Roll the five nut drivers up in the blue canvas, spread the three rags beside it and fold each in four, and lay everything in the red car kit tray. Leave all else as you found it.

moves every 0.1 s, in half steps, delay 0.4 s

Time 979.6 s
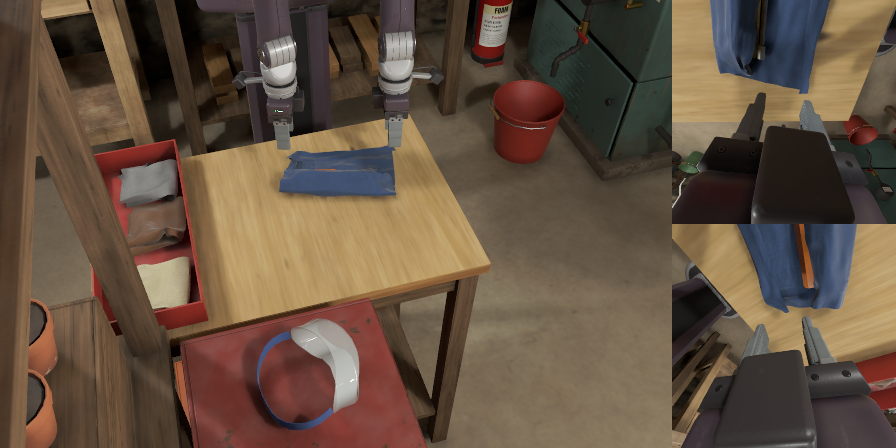C548 R463755538500600503494503400050e457629549 L522755540500600499495501600050e520631560

hold
R505508504498498499500 L497510510500496500492
R509518508498494499500 L494522519500494500484
R512524508500490500500 L492530525500492500500
R512526508497490500497 L492534525500490500492
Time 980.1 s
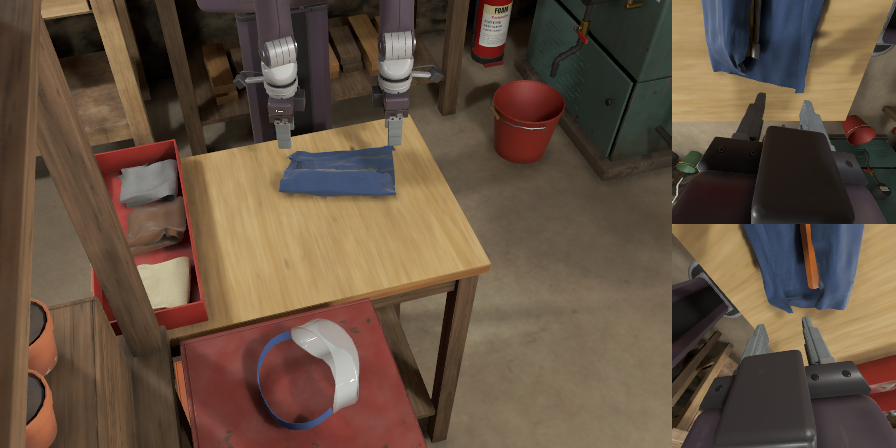C548 R464755539500600504494504400050e457630549 L522756542500600499494501600050e520631560

R509526508497492500500 L492534522500492500500
R508526506497494500500 L493530518498494499500
R505524504 L494524513
R500522503 L498520509
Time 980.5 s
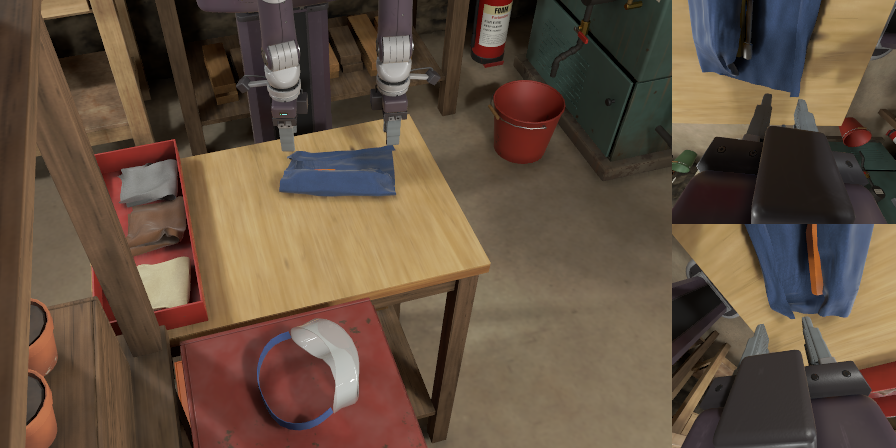C548 R466759540500600503498503400050e460633549 L522760545500600499490501599034e520635558

R500518500 L499516504
R499520502497500500500 L500516503501500498497
R499518502 L500514503
R499516502 L499512504500500500500
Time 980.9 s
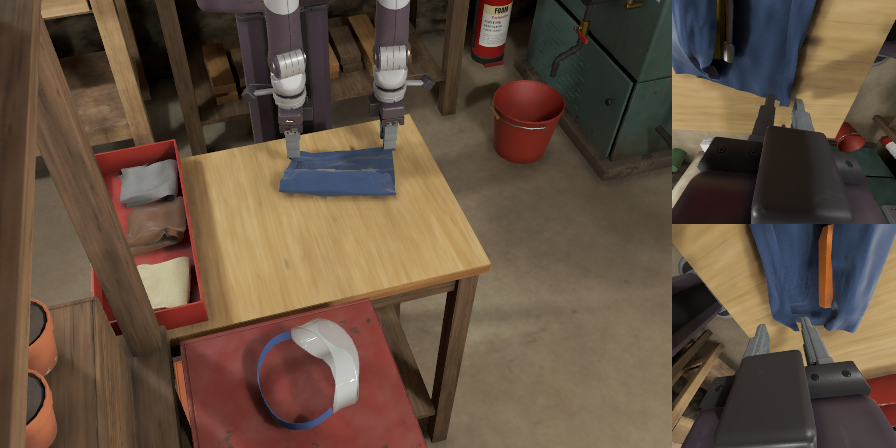C548 R467765541499600502503502400047e463638548 L520767549500600499485501599026e519641556

R499512502 L499508502
R500508503 L499504502e496512536
Re495506506 Le503506515
R499500502498500499500 Le496506536
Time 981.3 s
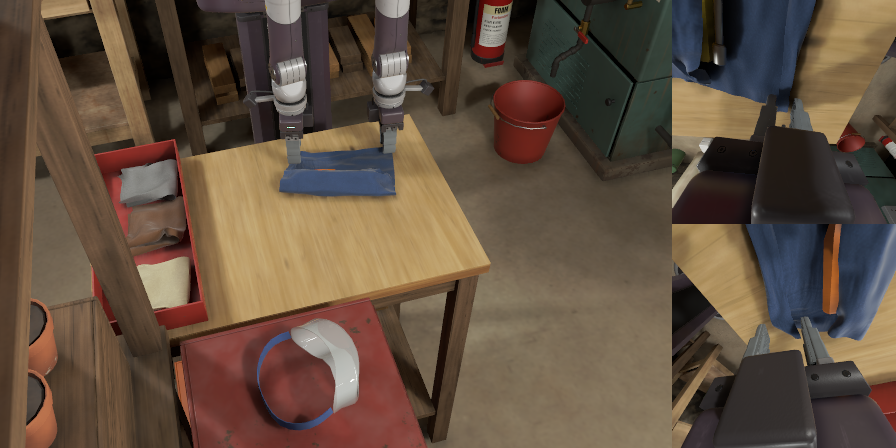C548 R467769541499600500503501400047e464643547 L520771549501600500485500599023e519644555

Le496506533
R499498502 L499498502e495506530
Le495506530
L499500502e495506530
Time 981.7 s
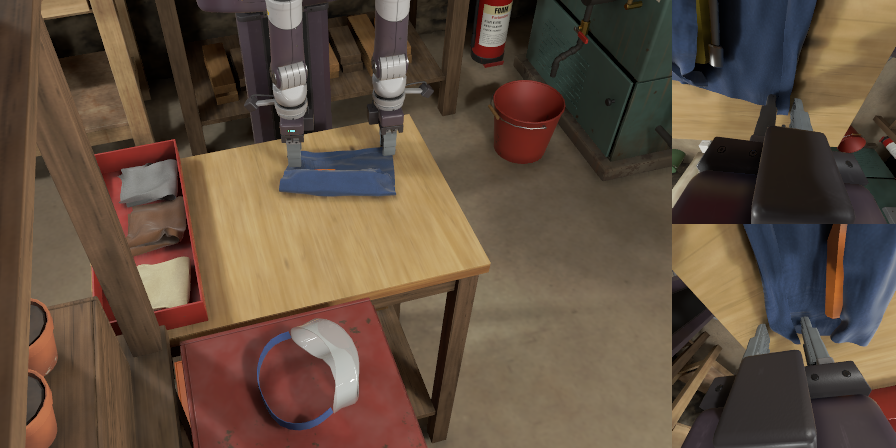C548 R468772541499600500503500400047e464645547 L520772549501600499485501599023e519646555

Le495506530
Le495506530
Le495506530
hold
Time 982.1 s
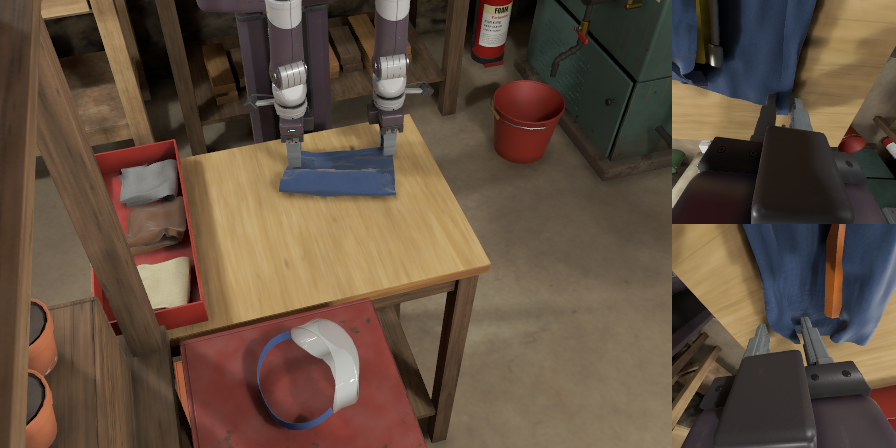C548 R468771541500600500502500400047e464645547 L520772549500600499485501599023e519646556

hold
hold
R499500502500500500494 L499500502500500500497
R499500504
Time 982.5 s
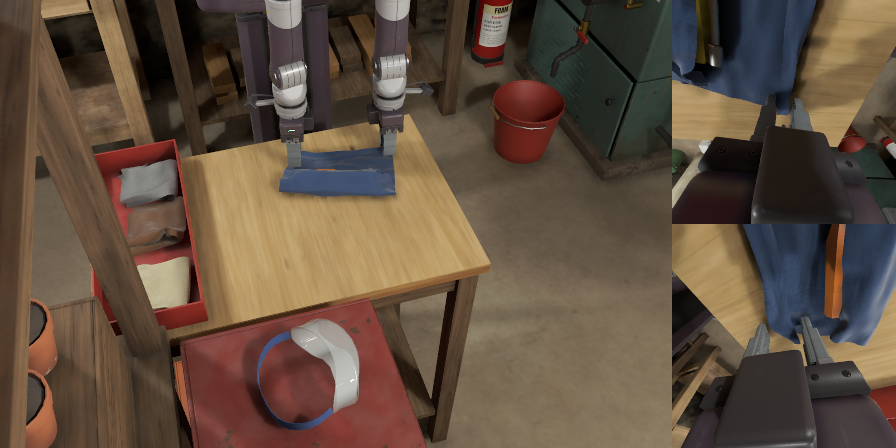C548 R468771541500600500503500400047e464645547 L520772549500600499485501599023e519646556

R499498507500500500493 L500500500500500500497
R499498507
R499498507500500500493 L500500500500500500497
R499498507 L500500500
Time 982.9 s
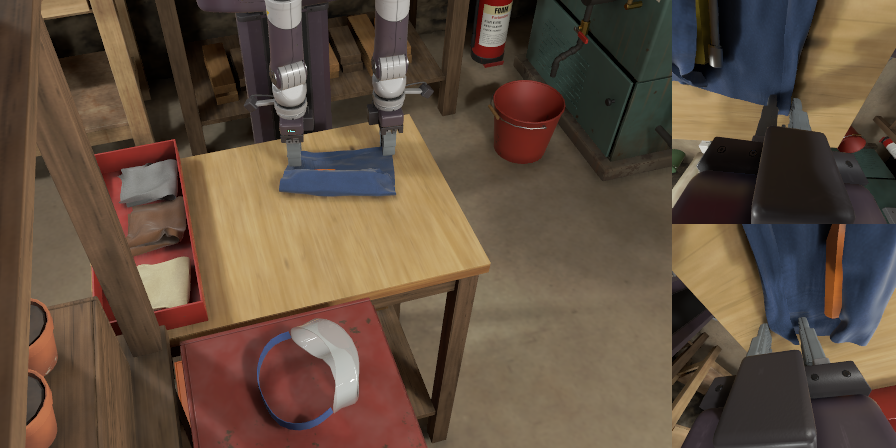C548 R468772541500600500502500400041e464645547 L520773549501600499485501599020e519646556

R499500507500500500494 L500500500
R499500507 L498500499
R499498507500500500493 L498500499500500500497
hold
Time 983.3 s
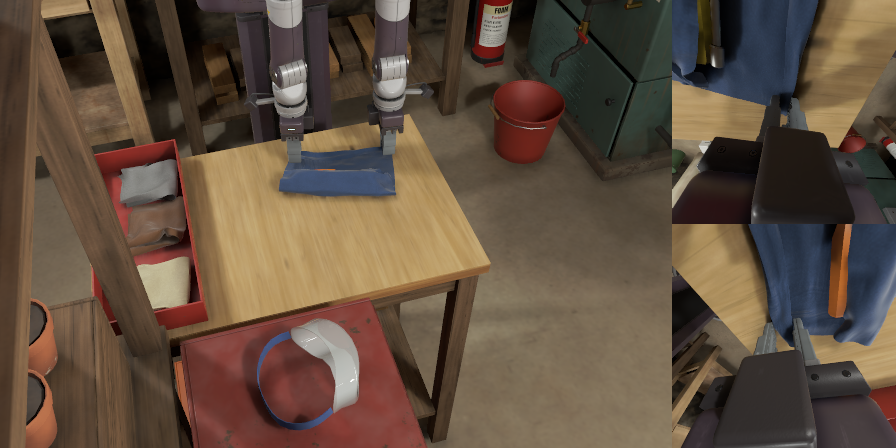C548 R468771542499600500502500400027e465645548 L520773549500600499485501599014e519646556

R499498504 L500500500
R499500504
hold
hold
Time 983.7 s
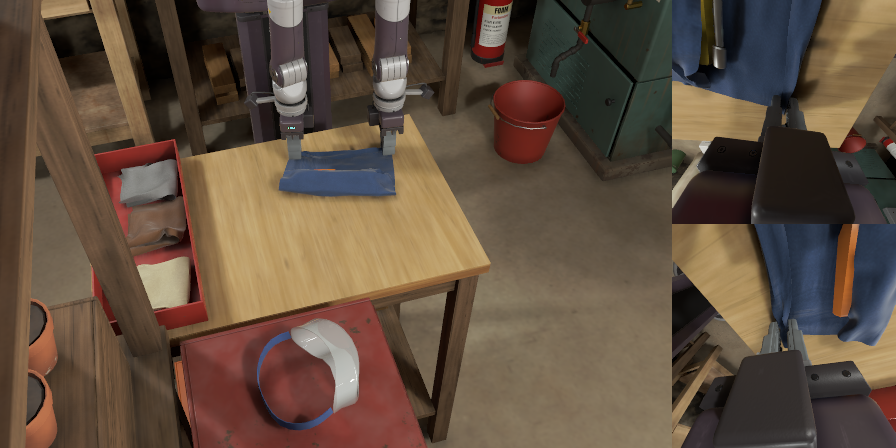C548 R468772544499600500502500400014e465645548 L520773548500600499485501599011e519646556

hold
R499498504500500500496 L499500502500500500497
R499498504500500500493 L499500502500500500495
L500500500
R499498504 L500500500500500500495
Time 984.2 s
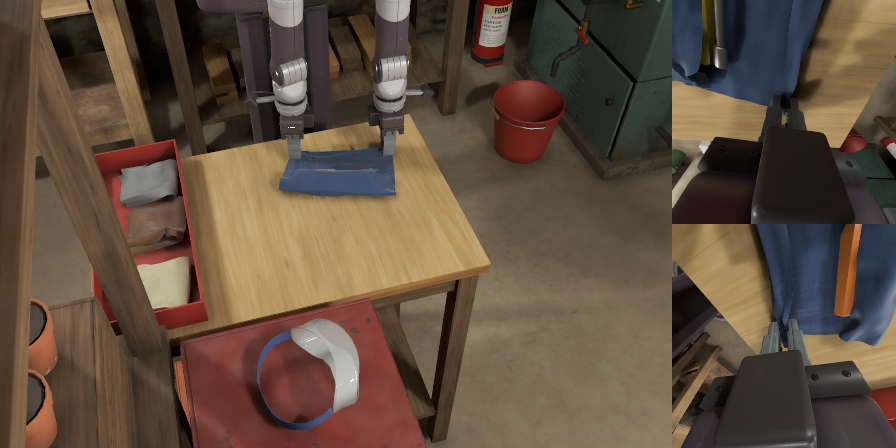C548 R467772544499600500502500400014e465645548 L520773548500600499485501599011e519646555

hold
hold
hold
hold
